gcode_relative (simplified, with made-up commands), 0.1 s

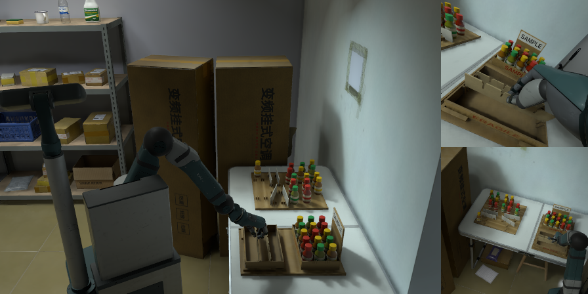R -29 -510 87, 22 -21 -95, -54 -84 6, 0, tips 14 41 124, 20 53 126, 4 55 125. Base. Camera -1121 205 1063, 81 -41 -41, -46 -89 -2

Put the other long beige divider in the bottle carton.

G91 G1 X-0.5 Y-0.1 Z-0.9
